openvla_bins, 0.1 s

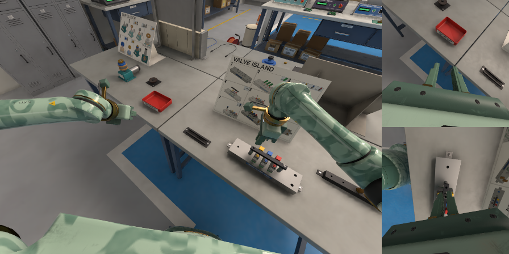R 260 51 548, -1 62 78, 33 -74 59, 9. L -252 -57 585, 9 -2 100, 99 12 -9, 30. Base. Camera 600, 0 -62 -78

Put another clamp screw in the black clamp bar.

128 130 130 128 128 128 0 128 128 128 128 128 128 71 128 128 128
